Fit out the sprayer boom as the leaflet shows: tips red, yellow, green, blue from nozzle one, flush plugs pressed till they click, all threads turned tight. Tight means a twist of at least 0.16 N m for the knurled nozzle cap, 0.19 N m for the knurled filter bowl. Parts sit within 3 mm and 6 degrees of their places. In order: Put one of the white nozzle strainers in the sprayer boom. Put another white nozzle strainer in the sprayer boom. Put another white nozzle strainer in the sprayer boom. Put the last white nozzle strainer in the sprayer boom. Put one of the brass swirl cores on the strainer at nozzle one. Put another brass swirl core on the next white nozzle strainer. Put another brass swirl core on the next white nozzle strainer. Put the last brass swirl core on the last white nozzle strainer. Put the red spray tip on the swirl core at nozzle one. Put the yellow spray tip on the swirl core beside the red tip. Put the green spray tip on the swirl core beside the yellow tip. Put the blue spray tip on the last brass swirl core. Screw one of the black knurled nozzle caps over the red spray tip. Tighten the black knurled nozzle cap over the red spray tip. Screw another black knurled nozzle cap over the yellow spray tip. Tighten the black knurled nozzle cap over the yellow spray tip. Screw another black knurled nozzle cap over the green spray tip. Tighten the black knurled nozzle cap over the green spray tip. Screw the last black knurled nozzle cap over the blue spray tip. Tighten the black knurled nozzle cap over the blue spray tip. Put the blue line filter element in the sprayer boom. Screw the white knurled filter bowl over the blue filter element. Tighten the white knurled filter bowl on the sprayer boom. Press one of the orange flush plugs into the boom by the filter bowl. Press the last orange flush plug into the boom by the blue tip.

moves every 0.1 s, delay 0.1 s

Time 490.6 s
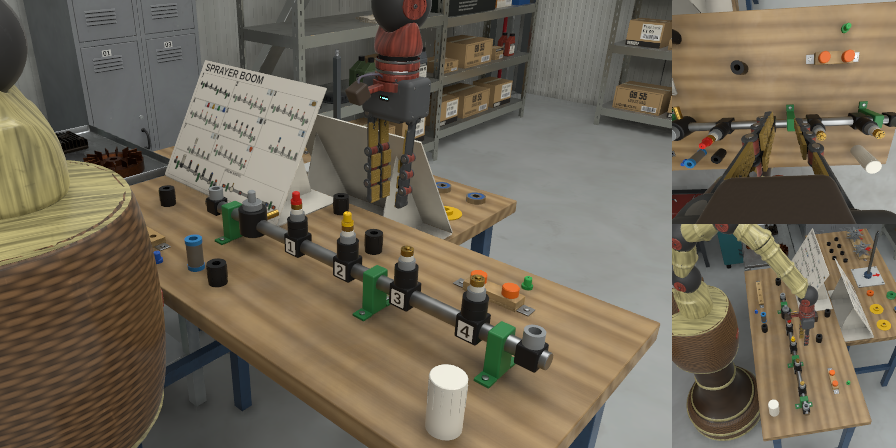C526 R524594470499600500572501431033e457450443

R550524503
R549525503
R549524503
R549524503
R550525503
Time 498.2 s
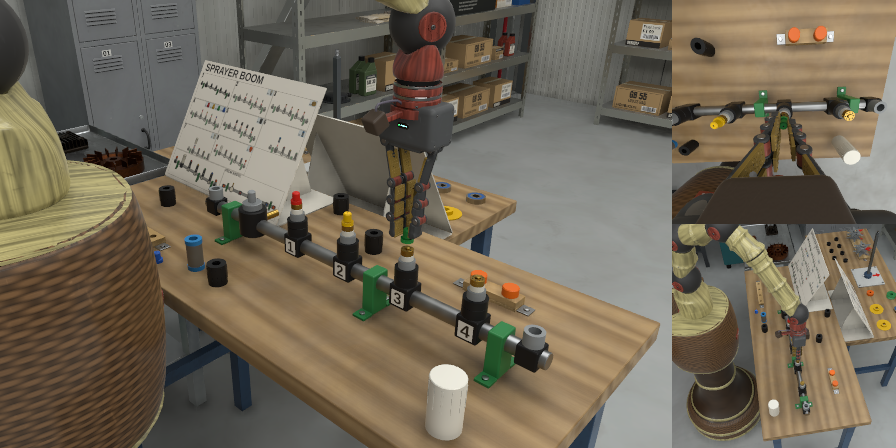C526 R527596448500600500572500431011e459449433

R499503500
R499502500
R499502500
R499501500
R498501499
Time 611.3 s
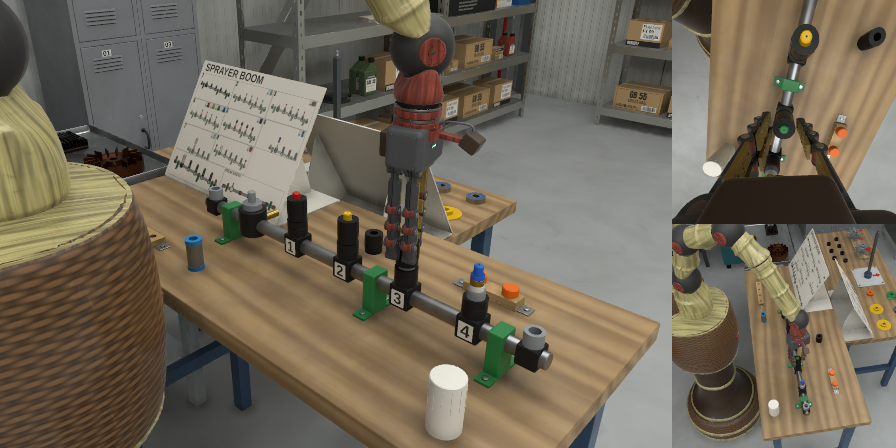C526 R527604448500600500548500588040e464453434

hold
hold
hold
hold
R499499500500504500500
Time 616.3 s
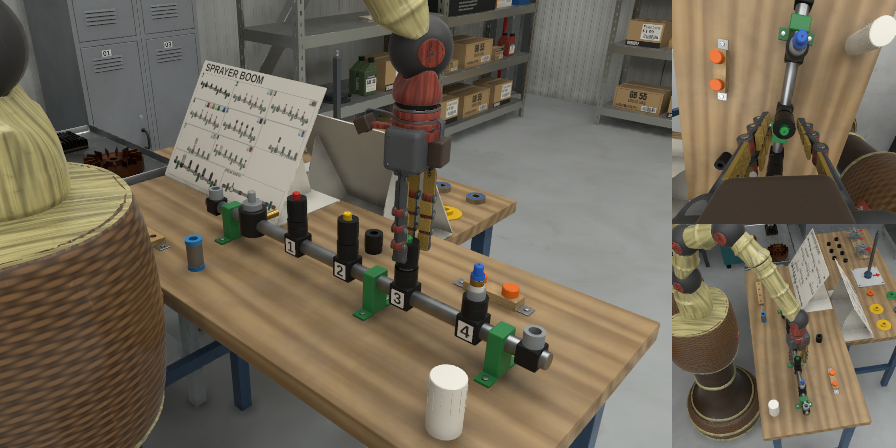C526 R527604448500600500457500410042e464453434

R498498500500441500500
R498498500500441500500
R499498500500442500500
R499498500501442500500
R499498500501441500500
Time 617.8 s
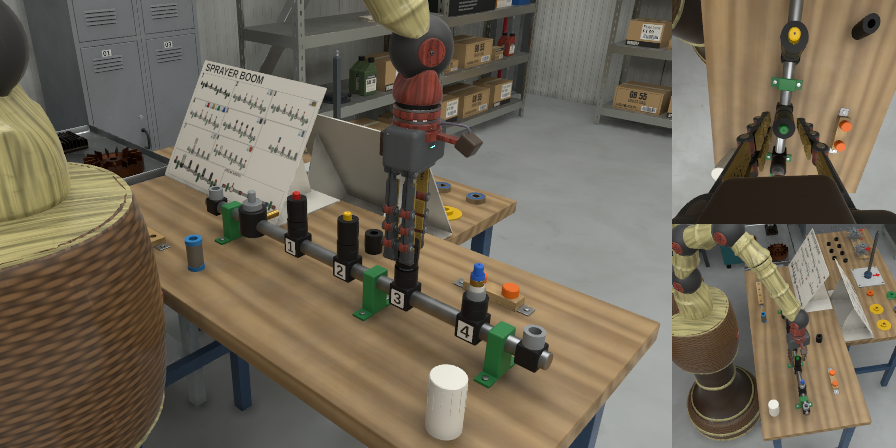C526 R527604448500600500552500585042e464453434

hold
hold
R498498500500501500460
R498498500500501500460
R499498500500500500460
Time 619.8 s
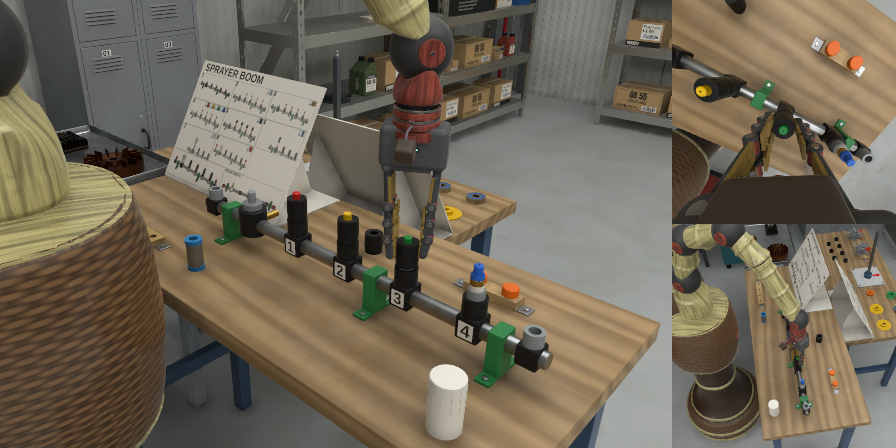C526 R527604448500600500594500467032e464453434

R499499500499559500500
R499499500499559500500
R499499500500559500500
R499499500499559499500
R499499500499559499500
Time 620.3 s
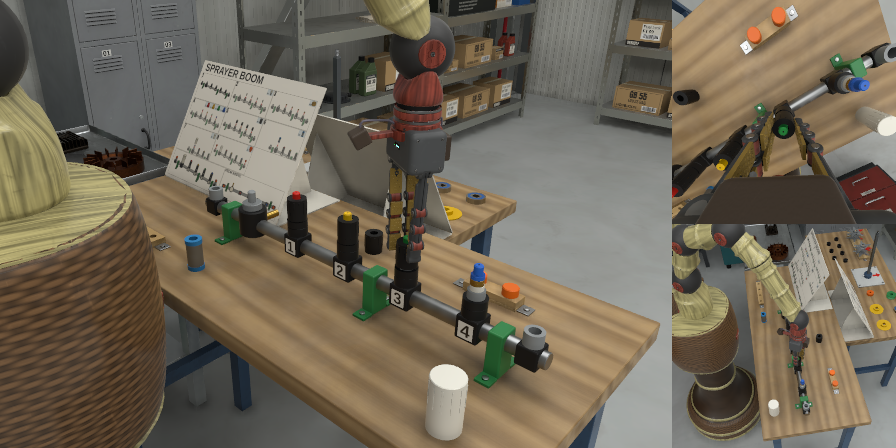C526 R527604448500600501518501402032e464453434

R499499500499559500500
R499499500499559500500
R499499500499559500500
R499499500499558500500
R499499500499558500500
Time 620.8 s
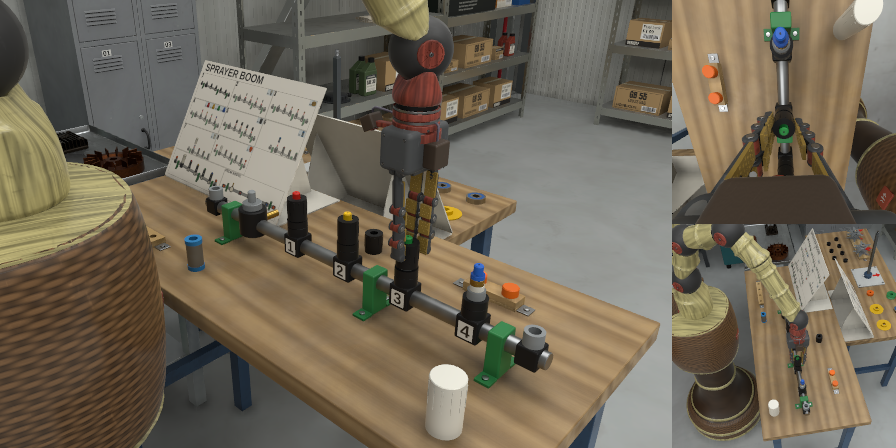C526 R527604448500600501424501435032e464453434

R499499500499559500500
R499498500499559501500
R499498500499559501500
R499498500499559501500
R499498500500559500500
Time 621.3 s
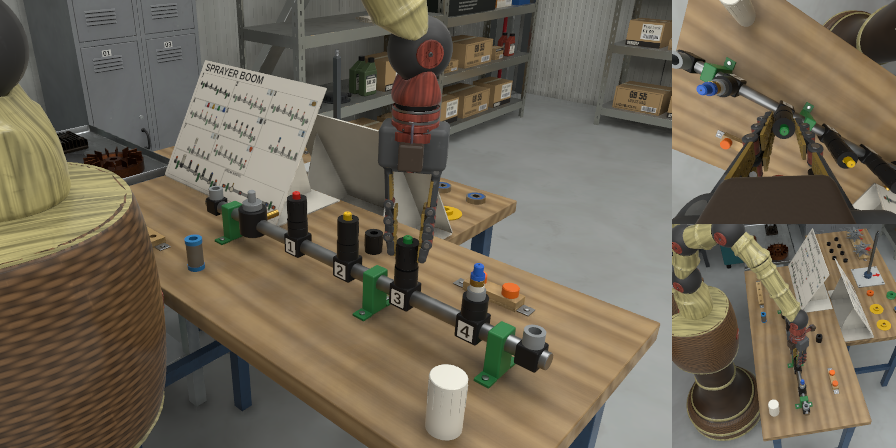C526 R527604448500600500405500532032e464453434

R499498500500557500500
R499498500500551500510
R499498500500532500500
R499498500500513500500
hold
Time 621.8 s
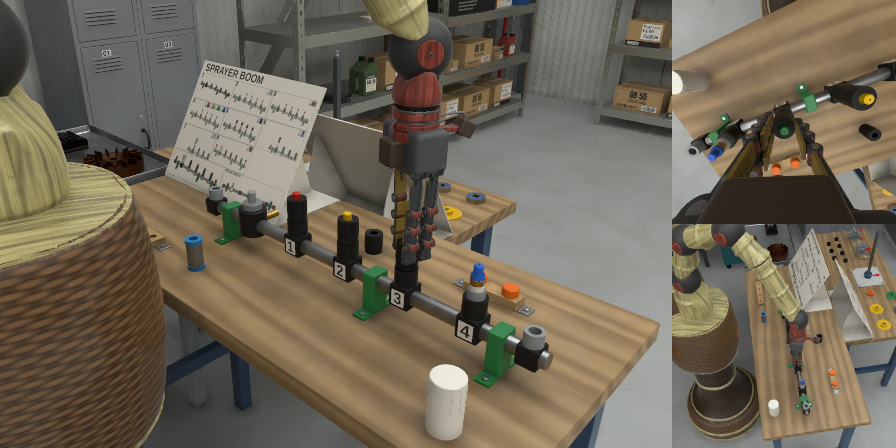C526 R527604448500600500455500589032e464453434

hold
hold
hold
hold
R498499499500497500500
R499499499500479500500
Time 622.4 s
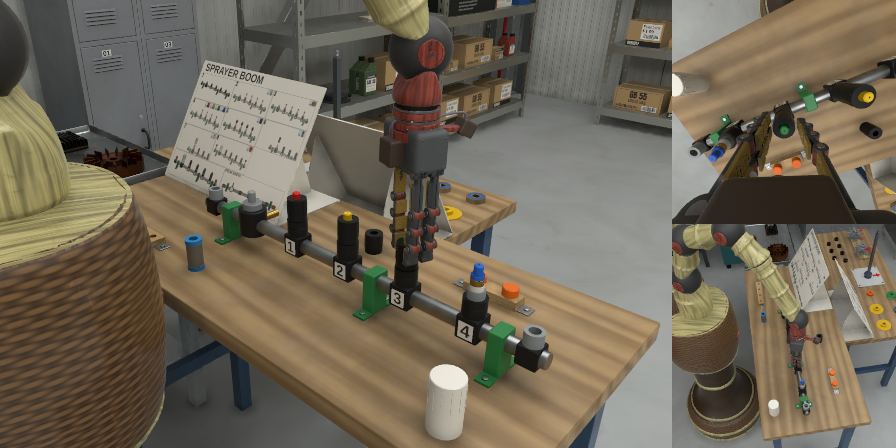C526 R527604448500600500457500590042e464453434

R499499500500460500500
R499498500500447500500
R498498500500443500500
R498498500500441500500
R499498500501441500500
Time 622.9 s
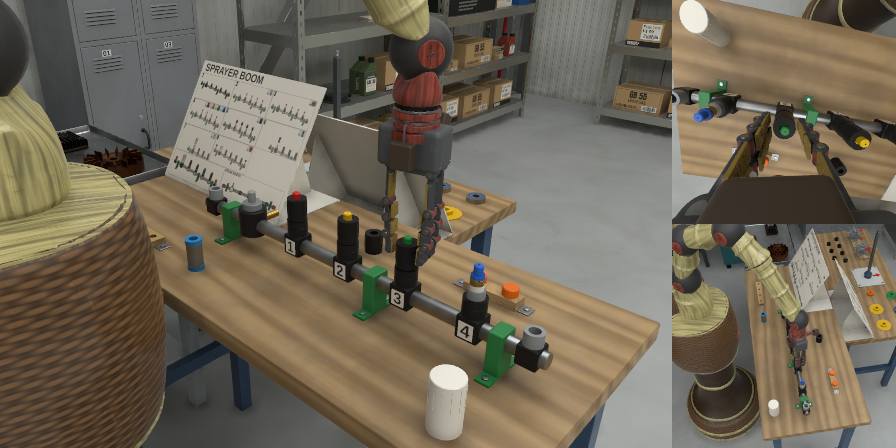C526 R527604448500600500410500543042e464453434

R499498500501441500500
R499499500500441500500
R499499500500441500500
R499498500500441500500
R499498500500442500500
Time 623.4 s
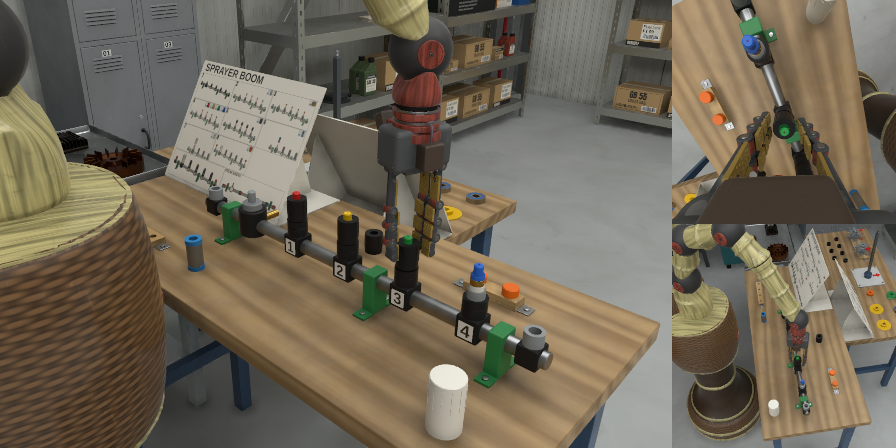C526 R527604448500600500418500443042e464453434

R498498500500441500500
R498499500500441500500
R499498499501441500500
R499499499501442500500
R499498500500441500500
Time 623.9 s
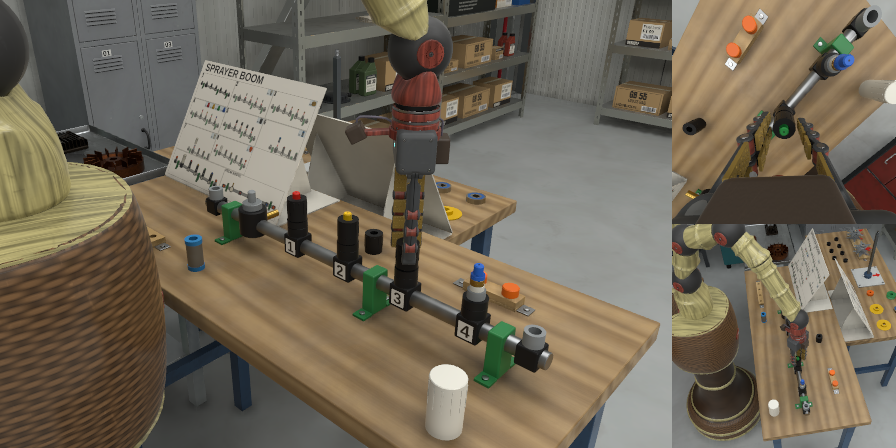C526 R527604448500600500507500400042e464453434

R499499500500441500500
R499498500500441500500
R499498500500441500500
R499498500500441500500
R499499500501441500500
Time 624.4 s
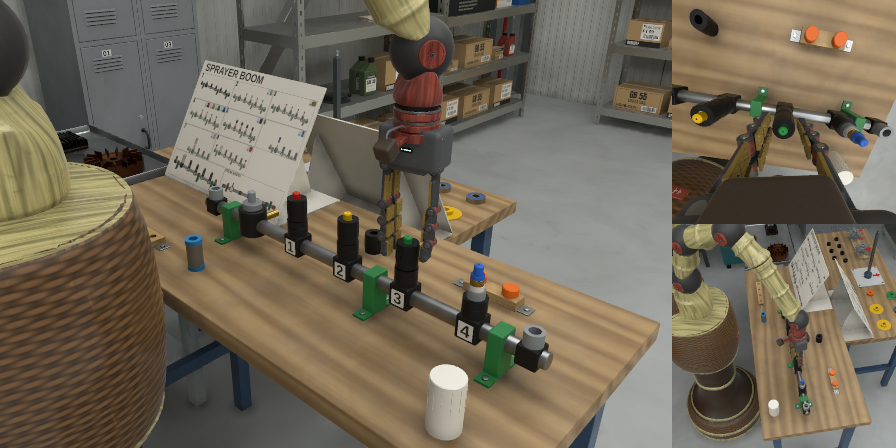C526 R527604448500600500590500456042e464453434

R499499500501442500500
R499498500501442500500
R498498500500441499500
R498498500500443499500
R498498500500449500500
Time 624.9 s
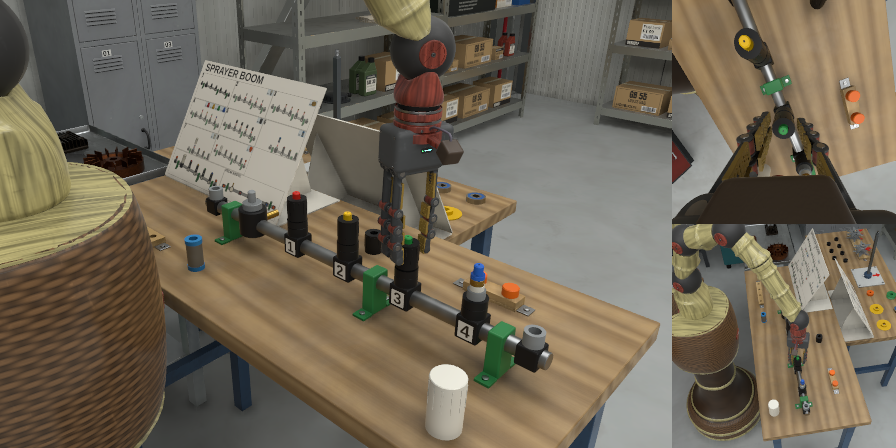C526 R527604448499600500589500546042e464453434

R499498500500468500500
hold
R499499500
hold
R499498500500500500460
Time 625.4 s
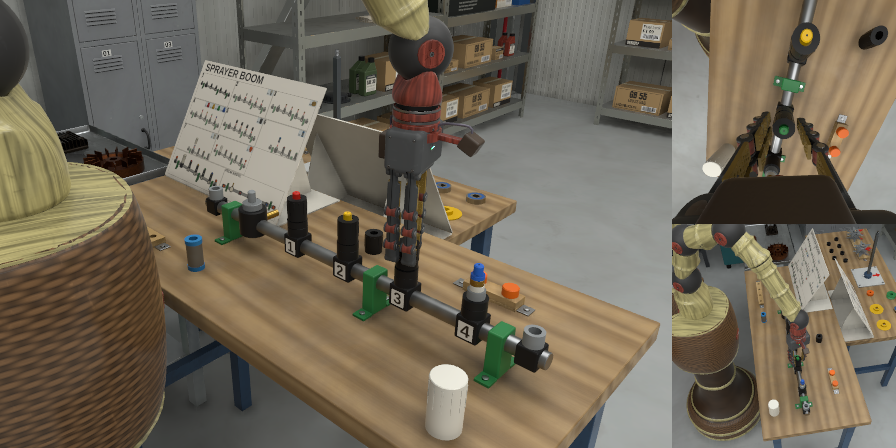C526 R527604448500600500548500588042e464453434

R499498500500500500460
R499498500500500500460
hold
hold
R499499500500500500461
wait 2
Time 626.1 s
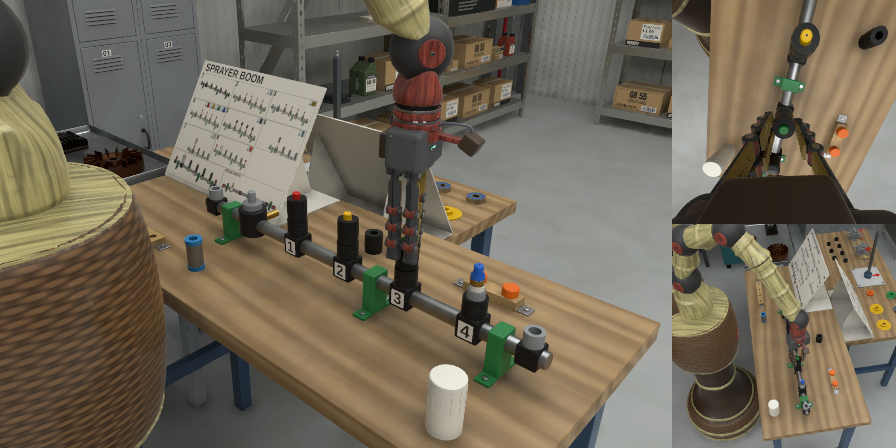C526 R527604448500600500548500588032e464453434

hold
hold
R499499500500504500500
R499499500500523500500
R499499500500544500500
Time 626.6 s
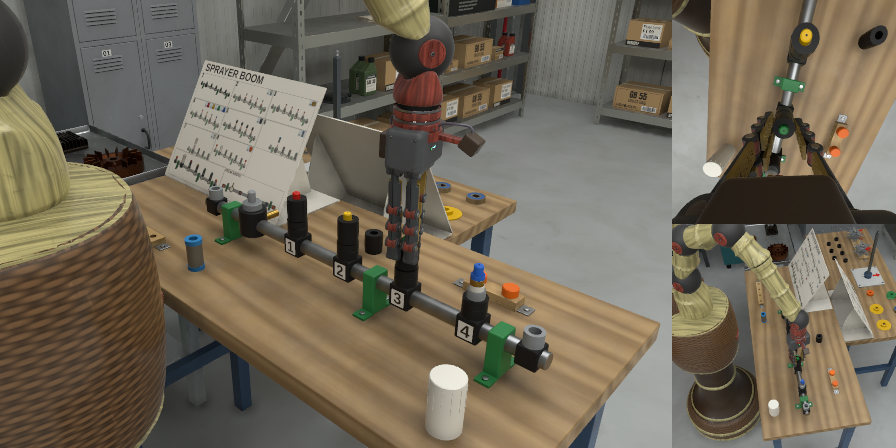C526 R527604448500600500550500587032e464453434

R499499500500556500500
R499499500500558500500
R499499500499559500500
R499499500499559500500
R499499500499559500500
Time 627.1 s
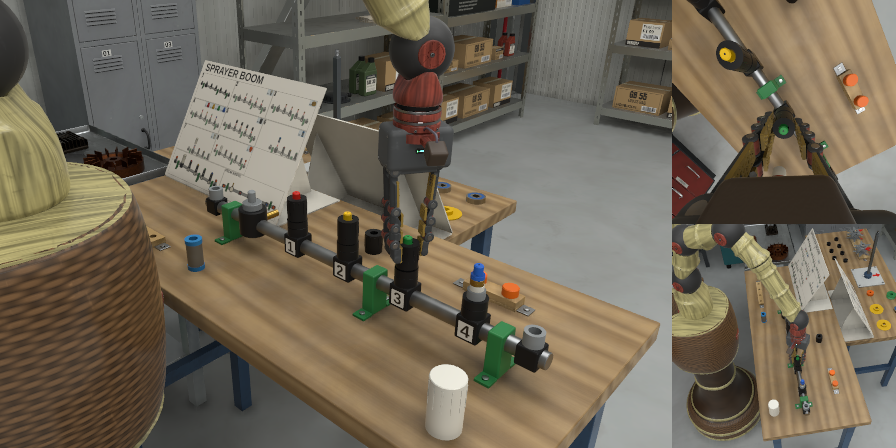C526 R527604448500600500599500514032e464453434

R499499500499559500500
R499499500499559500500
R499499500499559500500
R499499500500559500500
R499499500500559500500
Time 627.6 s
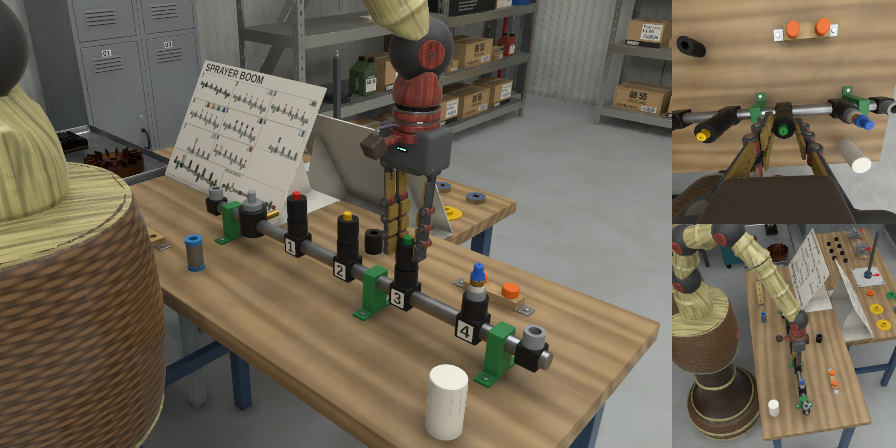C526 R527604448500600500562500422032e464453434

R499499500499559500500
R499499500499559500500
R499499500499559500500
R499499500499559500500
R499499500499559500500
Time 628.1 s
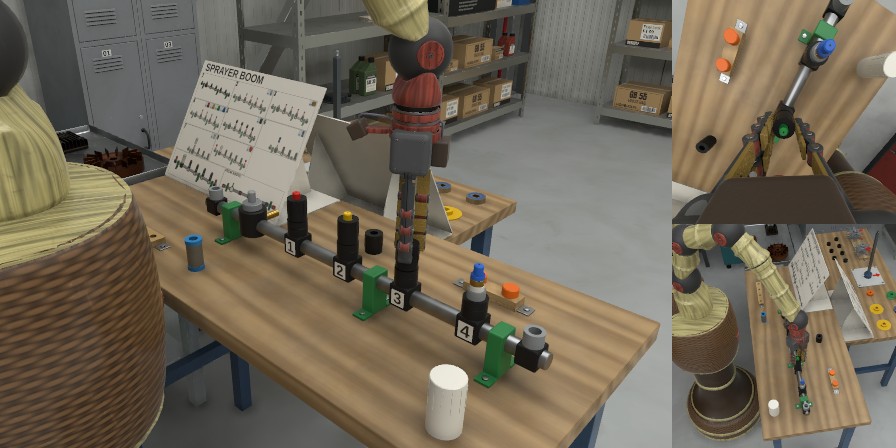C526 R527604448500600501463501407032e464453434

R499499500499559500500
R499499500499559501500
R499499500499559501500
R499499500499559501500
R499499500499559501500
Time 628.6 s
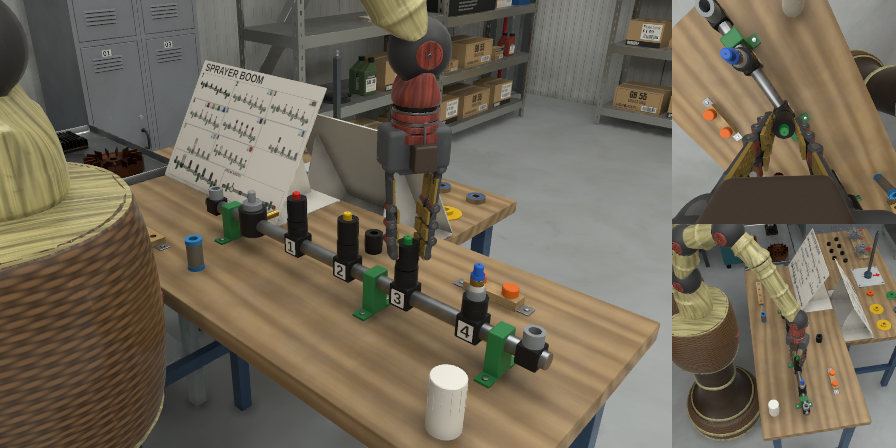C526 R527605448501600501401501485032e464453434

R499499500500559501500
R499498500500557501500
R499498500500548501500
R499499499500537501500
R499499499500526500500
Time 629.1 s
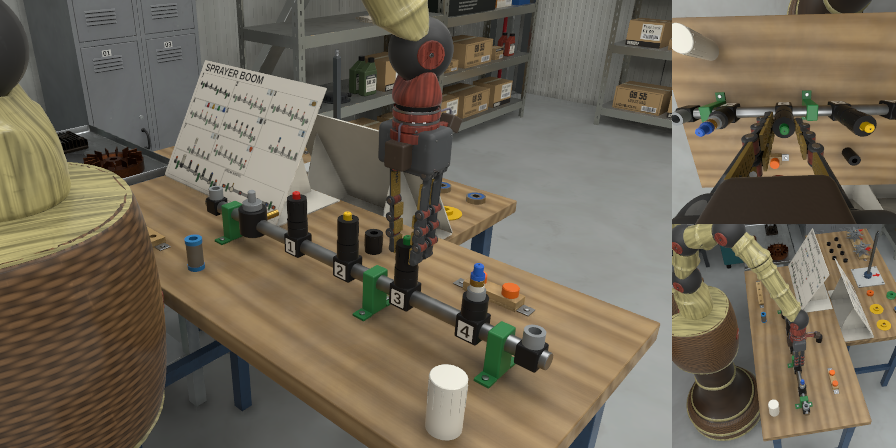C526 R527605448500600500431500573033e464453434

R499499500500517500500
R499498499500511500500
R499498499500508500500
hold
hold
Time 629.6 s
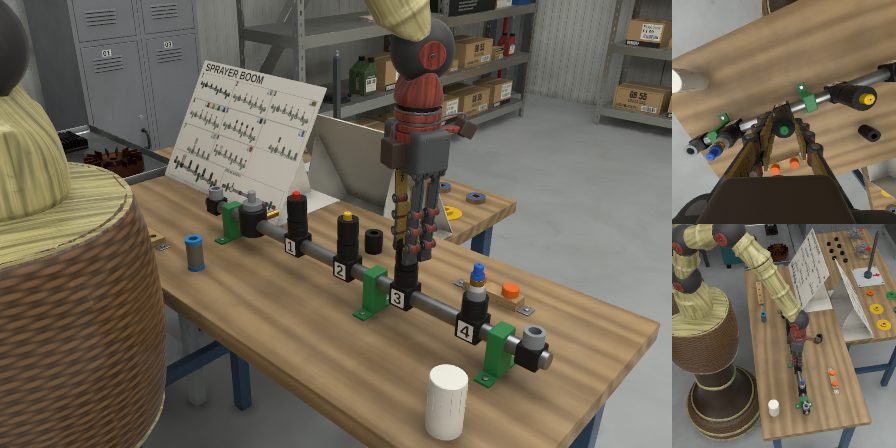C526 R527605448500600501455499589032e464453434

hold
R498498499500501500517
hold
hold
hold
hold
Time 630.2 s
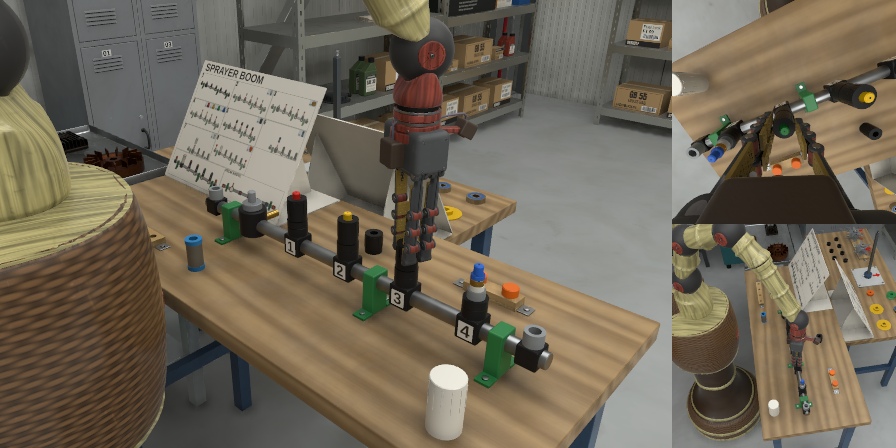C526 R527605448500600500456500590036e464453434

hold
hold
hold
hold
hold
R498494500
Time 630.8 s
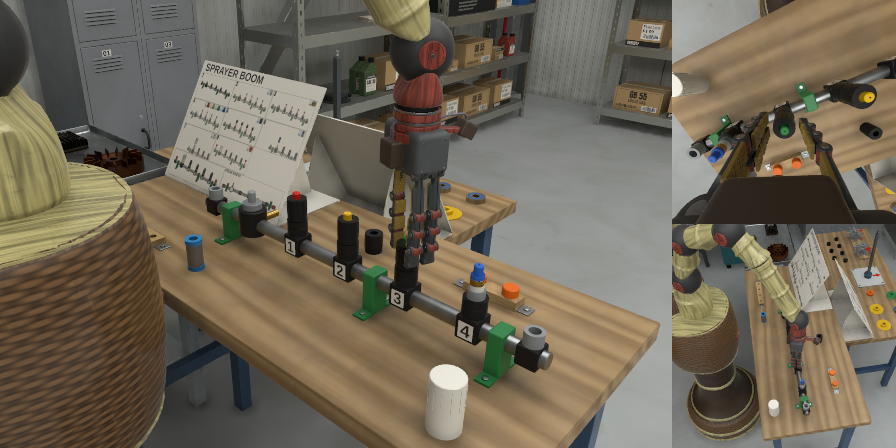C526 R527605448500600500457500590049e464453434

R499488500
R499480500500498500500
R499476501500495500504
R499477504500485499500
R498482508500474500500
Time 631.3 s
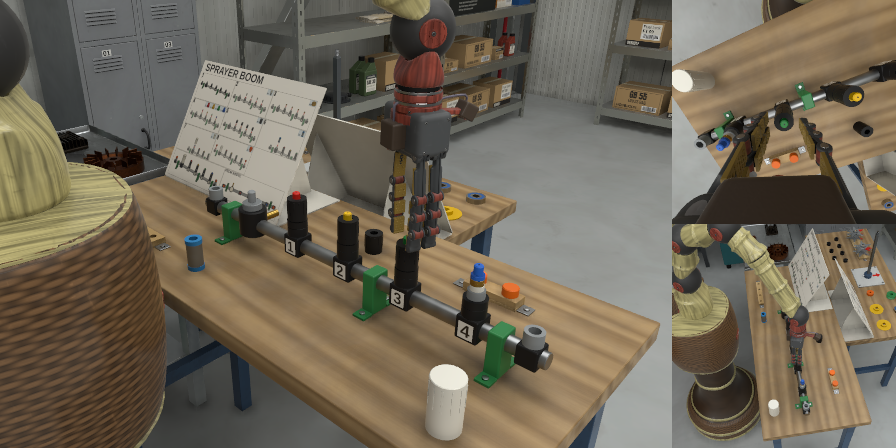C526 R527597448500600500452500588049e460450433

R497486511500465500500
R497489514500461500500
R496492519500458500500
R495494525500455500500
R494497533500452500500
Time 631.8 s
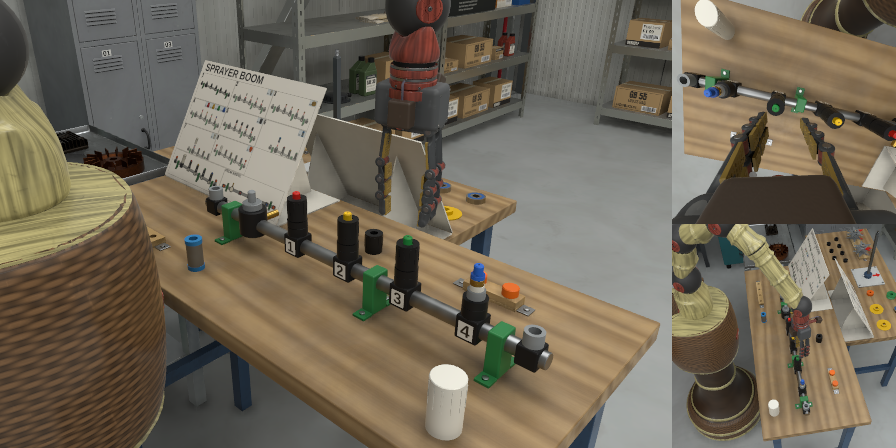C526 R526592455500600500408500540053e457447435

R493500539500451500500
R493503543501449501500
R493506542501448501500
R494510539501447500500
R494515535501447500500
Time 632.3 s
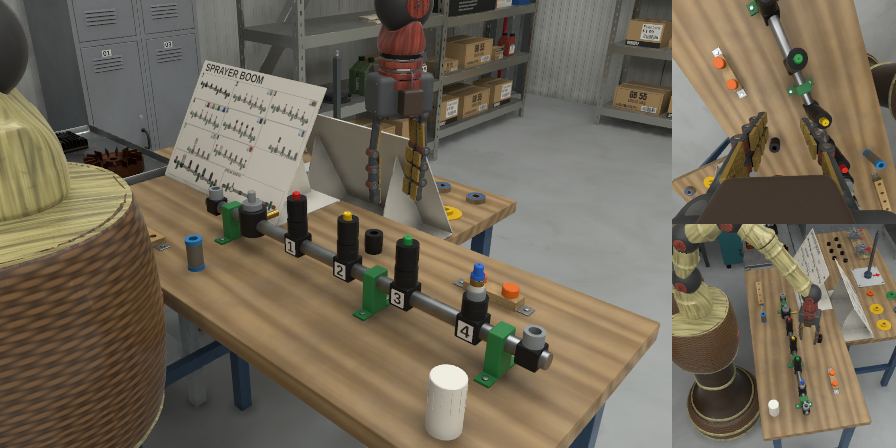C526 R523594476500600499412500453053e457449445

R494520534501447500500
R494525534501448500500
R495527535501449500500
R495528535501451500500
R494527532501453500500
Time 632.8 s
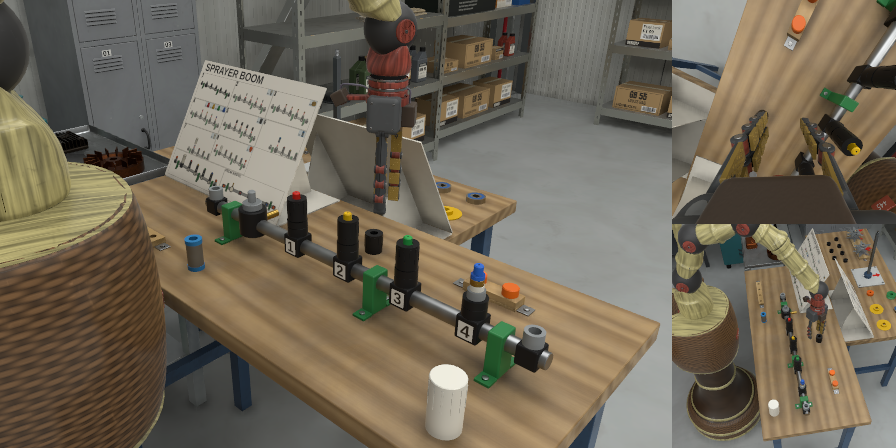C526 R521606494500600499484499401053e461457457

R495524529501455500500
R496520523502457500500
R497516518502461500500
R498513511501466500500
R498510506501472500500
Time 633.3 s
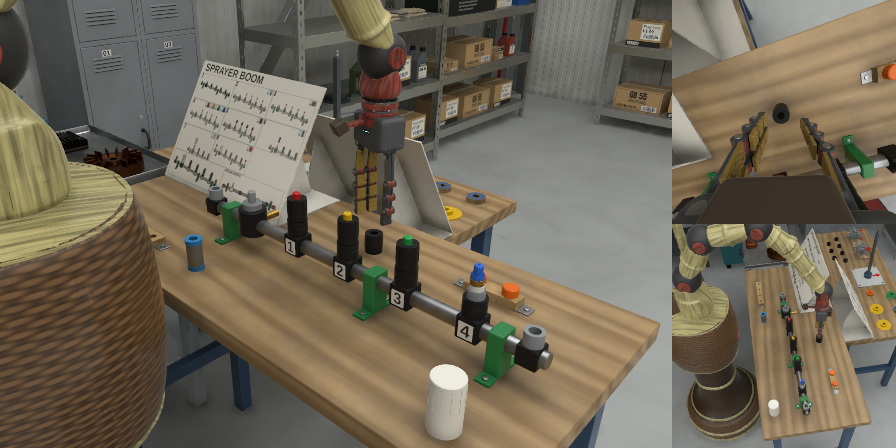C526 R519617507500600500551500414053e464467468

R499508501501483500500
R500504499
hold
hold
hold
hold
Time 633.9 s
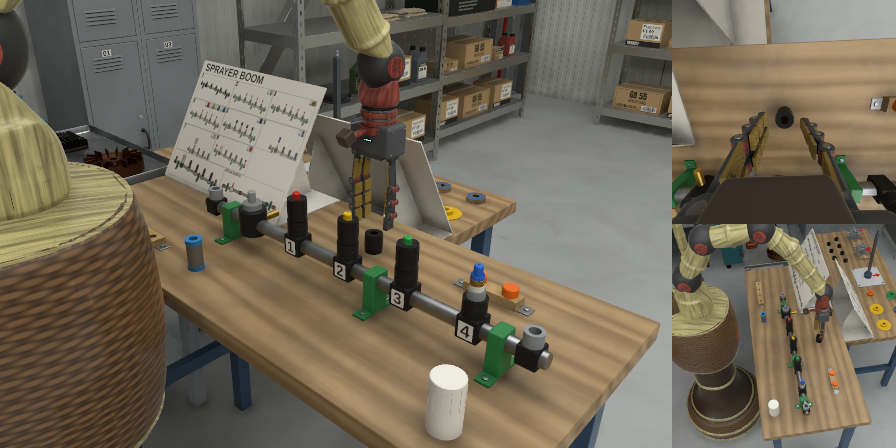C526 R518621509500600500572500431053e465470469

hold
R500499498
hold
hold
R500498498
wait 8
R500506499
R500514498
R499520498
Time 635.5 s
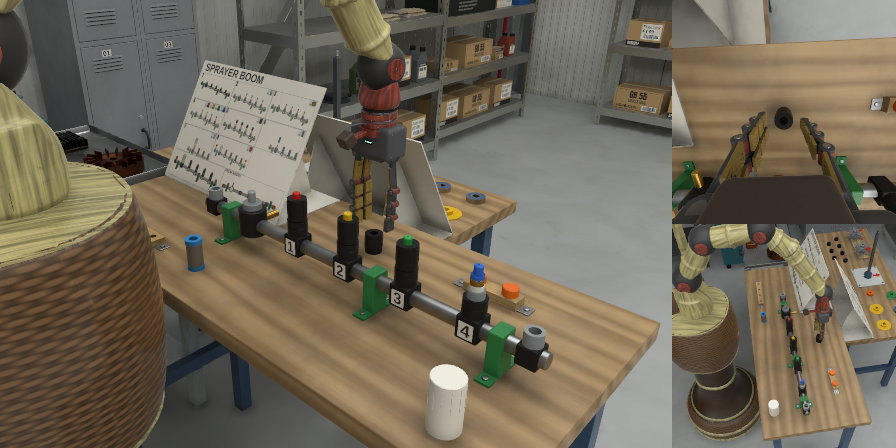C526 R519623508500600500572500431053e466471469

R499519499
R499514499
R500508499
hold
R499499498
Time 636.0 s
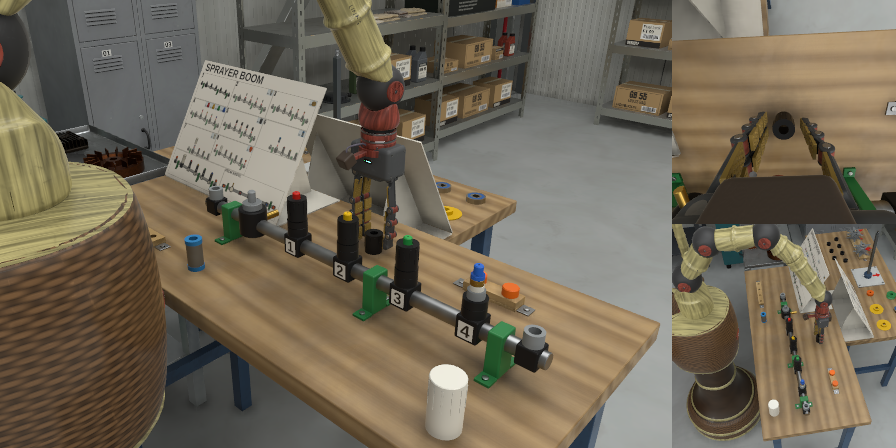C526 R519631508500600500572500431053e469477472

R499498498500500500460
R499499498500500500460
R500499499500500500460
hold
hold
